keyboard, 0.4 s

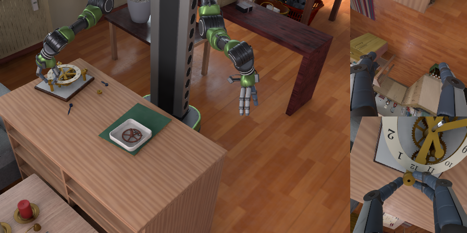R -562 1189 1558, 1 100 0, 100 -1 2, 17, tips 0 -18 144, 12 16 146, -12 15 145. L 348 1016 1204, 15 88 -45, 49 33 81, 126, tips 0 75 145, 12 -74 147, -12 -74 147. Base. Camera 2073, 3 67 74, 100 -4 0

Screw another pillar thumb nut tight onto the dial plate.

R> w1 e40 x15 thumb 0 -2 0 index 0 1 0
